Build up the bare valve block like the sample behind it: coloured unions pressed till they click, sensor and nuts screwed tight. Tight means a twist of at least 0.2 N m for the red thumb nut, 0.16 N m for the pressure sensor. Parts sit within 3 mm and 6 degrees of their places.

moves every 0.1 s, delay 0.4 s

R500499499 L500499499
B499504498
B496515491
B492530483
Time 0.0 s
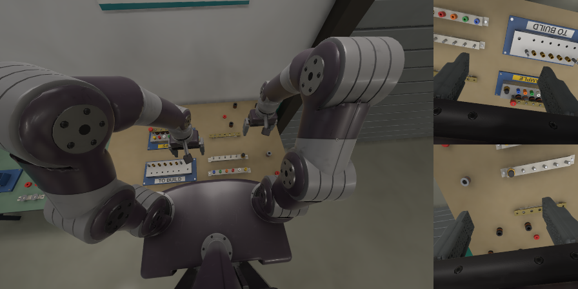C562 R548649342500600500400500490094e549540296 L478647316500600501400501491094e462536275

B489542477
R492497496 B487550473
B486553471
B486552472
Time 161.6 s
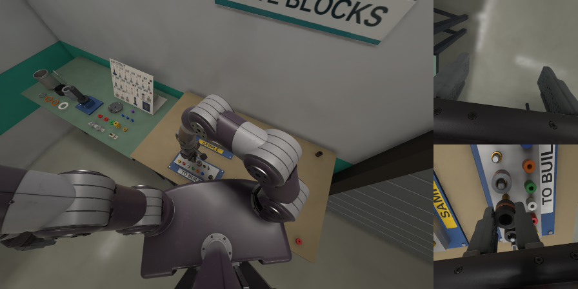C562 R473695330500600500452500412026e503579307 L382644252500600501463501407094e430536256

R501512500
R501513500
R501508500
hold
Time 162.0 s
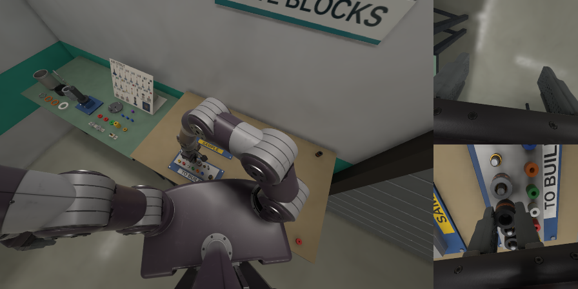C562 R474699330500600500452500412026e501583308 L382644252500600501463501407094e429536256

hold
R501499499
hold
hold
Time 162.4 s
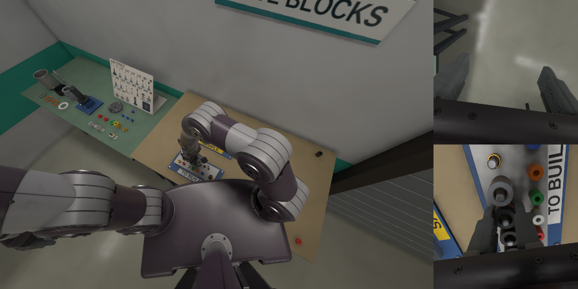C562 R473705330500600500452500412026e500587309 L382644252500600501463500407094e430536256

hold
R501499499
hold
hold
R501499499500500500516
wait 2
R501500500
R501498500
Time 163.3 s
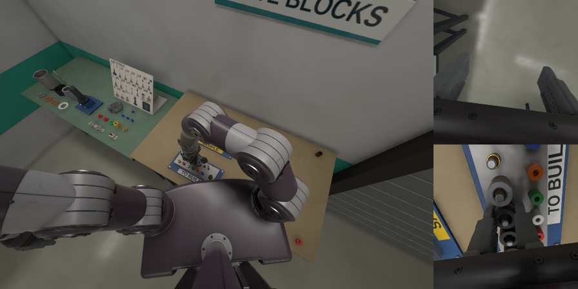C562 R473705330500600500452500412026e500587309 L382644252500600501463500407094e430536256

R501490500
R505481500
R523476501
R543477502
R559487504
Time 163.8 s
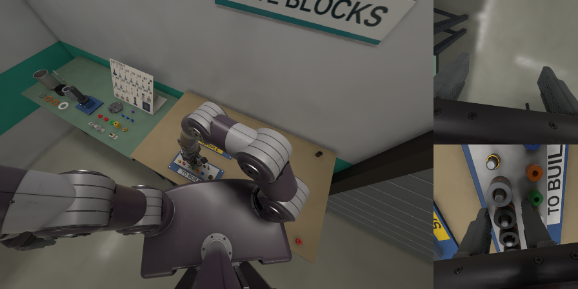C562 R473705330500600500452500412042e500586309 L382644252500600501463501407094e429536256

R567497504
R570501504
R570502504e541495511
R570503504e543498511
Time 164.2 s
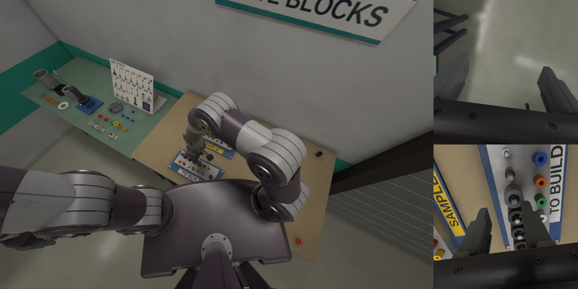C562 R480697330500600500452500412042e508577309 L382644252500600501463501407094e430536256

R570503504e545498511
R570503504e548499510
R570503503e549501507
R571503504e551502504
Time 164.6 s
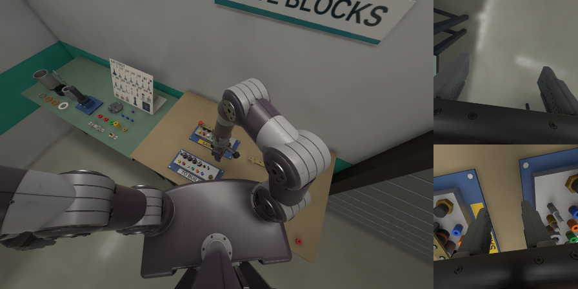C562 R513695333499600500452499412042e525572314 L382644252500600501463501407094e429536256

R571503504e551505500 Le501499500
R571503505e549505498
R571503504e548507496
R570503504e545509493 Le501500500
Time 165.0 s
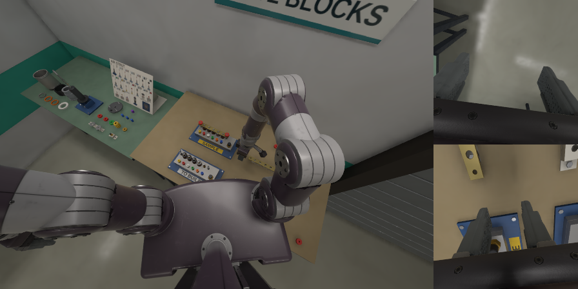C562 R543696335499600500452499412042e546571318 L381644252500600501463501407094e429536256

R571503504
R571503504
R571503504
R571503505
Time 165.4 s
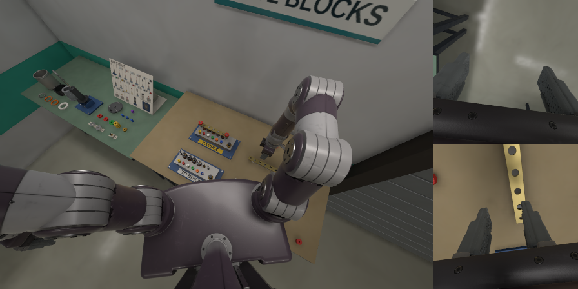C562 R573697337499600500452499412042e568574318 L381643252500600501463501407094e429536256

R571503505
R571503504
R570503504500501499500
R567505504
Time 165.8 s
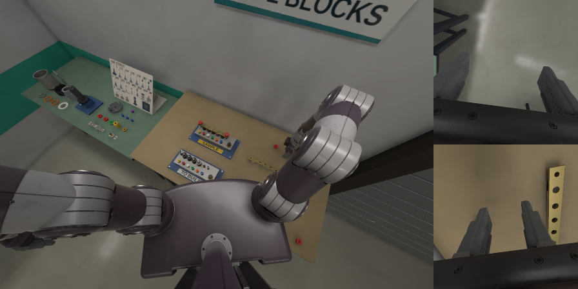C562 R604699339499600500452500412042e586579315 L381643252500600501463501407094e429536256

R563507504
R547511502
R527513501
R512508501
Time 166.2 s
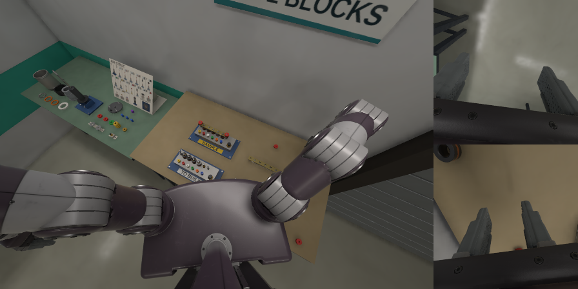C562 R635700342499600500452499412042e602590312 L381643252500600501463501407094e429536256

hold
hold
hold
hold
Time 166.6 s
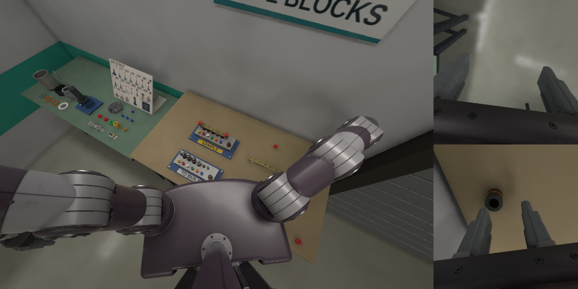C562 R655704343499600500452499412042e611605311 L381643252500600501463500407094e428536256

hold
hold
R499499501
hold
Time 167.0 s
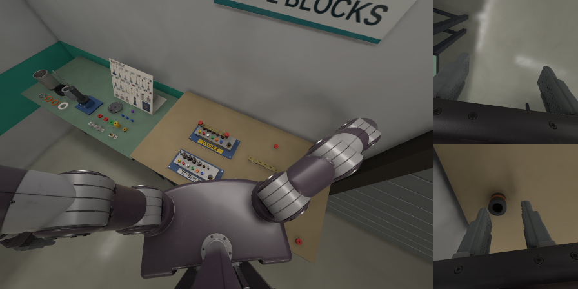C562 R656705343500600500452500412042e611606311 L381643252500600501463500407094e429536256

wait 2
R502508505
R504517509
R503521507
R501519503
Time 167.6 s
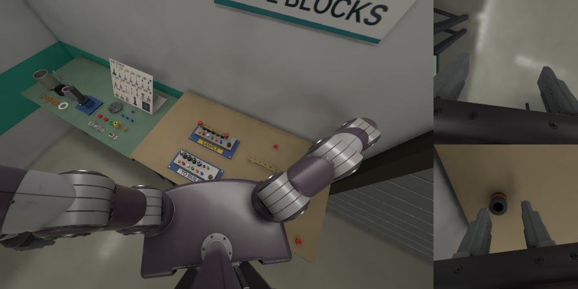C562 R656705344500600500452500412042e611606311 L381643252500600501463500407094e429536256

R499512500
hold
hold
hold
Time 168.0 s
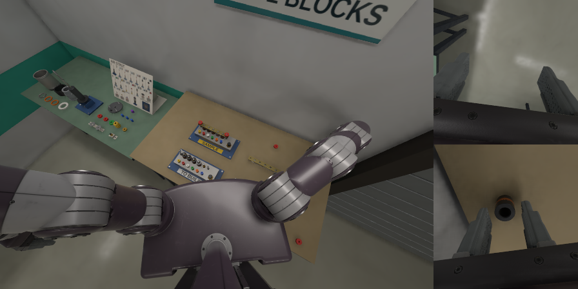C562 R657711346500600500452500412042e612614312 L381643252500600501463500407094e429536256

R500499500
hold
R500499500500500500460
R499499499500500500460
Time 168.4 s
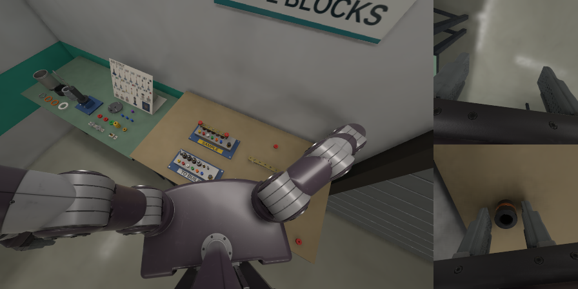C562 R657715346500600500452500412042e612617313 L381643252500600501463500407094e429536256

R499499499500500500473
hold
R500497500
R500495500
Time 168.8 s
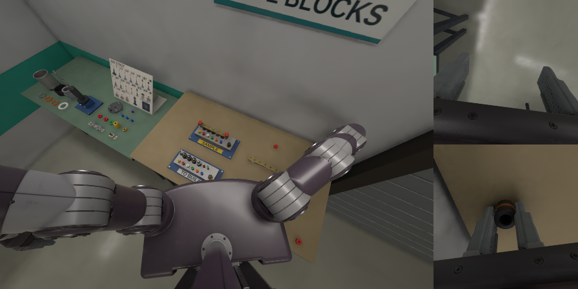C562 R657715346500600500452500412027e612617312 L381643252500600501463500407094e429536256

R492488499
R479478497
R462475495
R445480492
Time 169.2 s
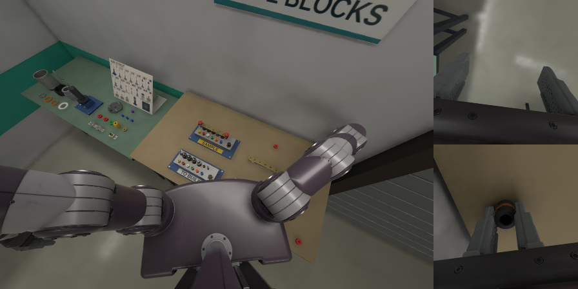C562 R657714346500600500452500412027e612617312 L381643252500600501463500407094e429536256

R435486491
R432490490
R432491490
R433492490
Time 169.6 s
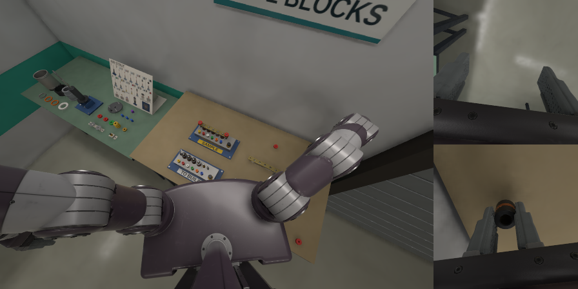C562 R648707345501600500452501413027e608603313 L381643252500600500463500407094e428536256

R433492490
R433492490500499501500
R433492491
R432492491
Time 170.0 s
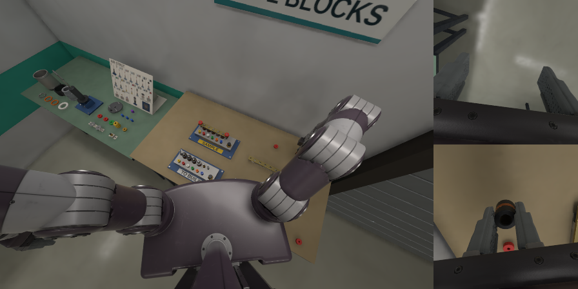C562 R620702341501600500451501413027e595586314 L381643252500600500463500407094e429536256

R434492490e457487500 Le500499500
R434492490e455489498
R434492491
R433492491
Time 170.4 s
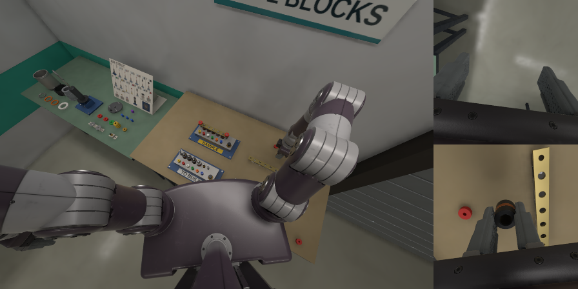C562 R587699337501600500452501412027e578576316 L381643252500600500463500407094e429536256

R434492491
R433492491
R433492491
R434492491
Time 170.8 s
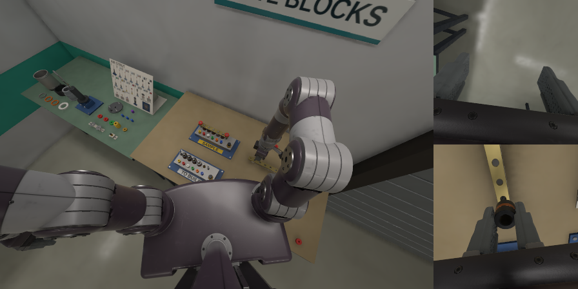C562 R561696333501600501452501412027e558571316 L381644252500600500463500407094e429536256

R433492490
R433492491
R434495491
R437499491
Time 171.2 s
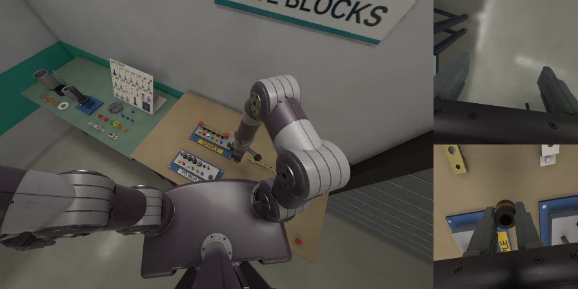C562 R532693329501600501452501412027e537568312 L382644252500600500463500407094e429536256

R449504493
R468511496
R484512498
hold
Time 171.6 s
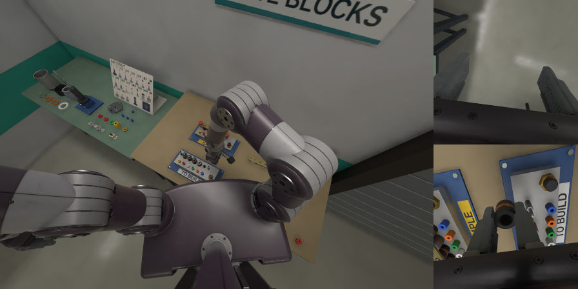C562 R503690325501600501452501412027e519567306 L382644252500600500463500407094e429536257

R500501500
hold
hold
R501501500
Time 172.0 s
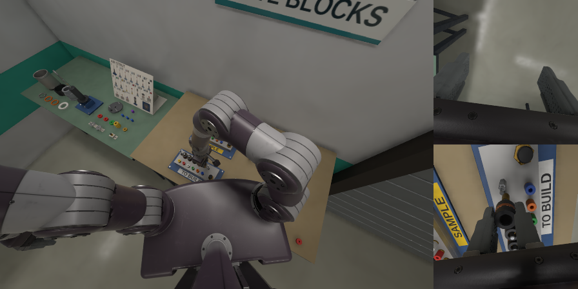C562 R488694322500600500452500412027e510573304 L382644252500600501463500407094e430536256

R501503500
R502506500
R502508500
R501509500
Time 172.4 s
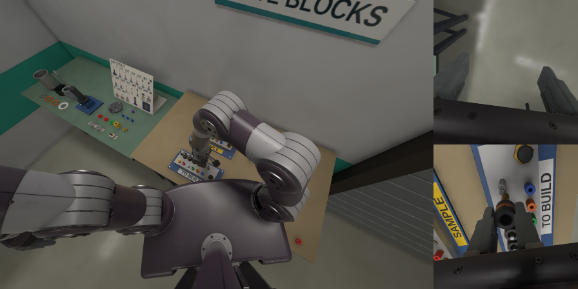C562 R487694322500600500452500412027e509573304 L382644252500600501463501407094e429536257

R501509500
R501509500
R501510499
R501513499
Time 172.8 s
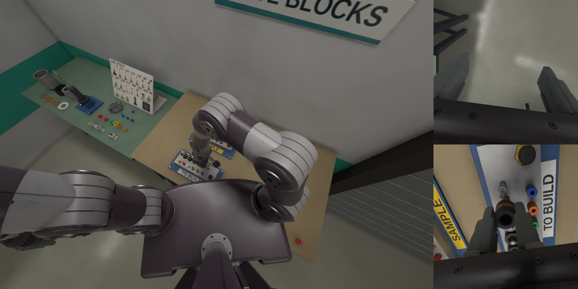C562 R488697322500600500452500412027e508575305 L382644252500600501463501407094e429536256

R500514500
R500508500
hold
R501499500
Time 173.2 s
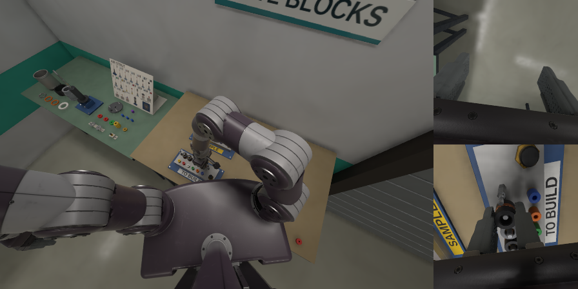C562 R487702322500600500452500412027e507579307 L382644252500600501463501407094e429536257

hold
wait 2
R501500500500500500514
hold
R501499500
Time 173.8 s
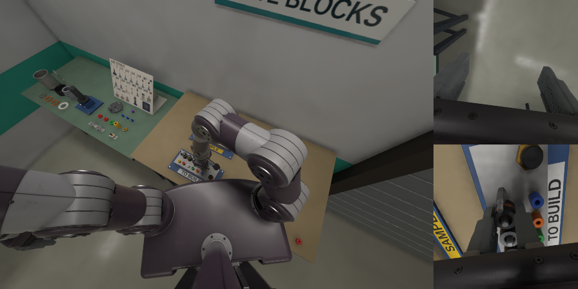C562 R487705322500600500452500412027e506582308 L382644252500600501463501407094e429536257

hold
R501494500
R501485500
R509474502
R523464508
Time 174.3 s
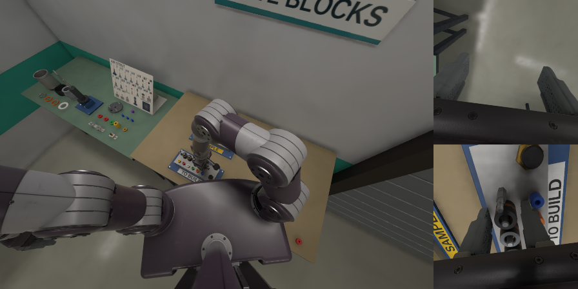C562 R487705322500600500452500412041e506582307 L382644252500600501463501407094e429536256

R541470513
R558490515e537488510
R567505515e539500516
R569511513e539505518 Le501500500
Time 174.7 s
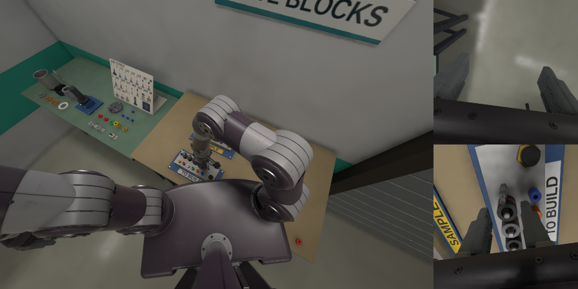C562 R488701322500600500452500412041e509577306 L382644252500600501463500407094e429536256

R570513509
R570513504
R570513498
R571513495e551511506 Le500499500
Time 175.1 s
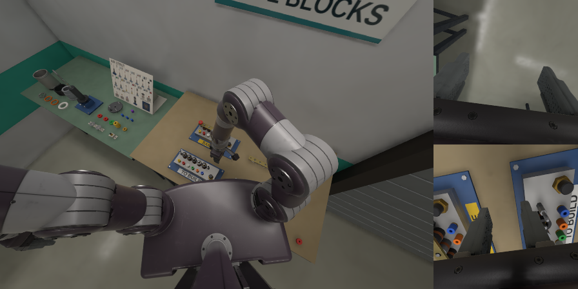C562 R507691329499600500452500412041e524569310 L382643252500600501463501407094e430536257

R570514491e552514496 Le500498500
R567515488e551516489 Le500498500
R554516489e540517486 Le500499500
R536517491e526518488 Le500499500
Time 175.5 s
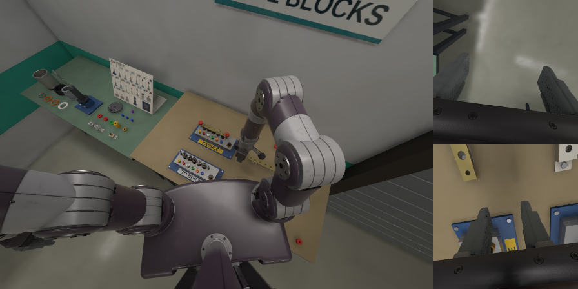C562 R541698332499600500452500412041e544572318 L382643252500600501463501407094e429536256

R519512494e515513494
R508505497e506506498
Re502502499
R501500500
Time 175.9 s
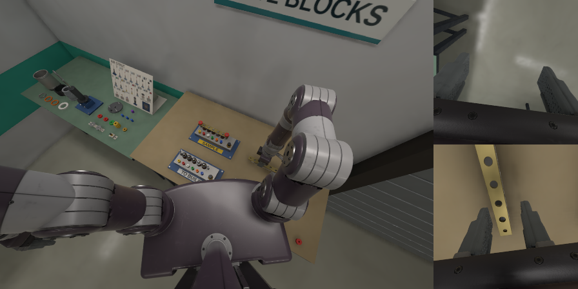C562 R568705328499600500452500412041e565579316 L381644252500600501463501407094e429536256

hold
R501504501
R502511503
R502515504e501515503 Le500499500
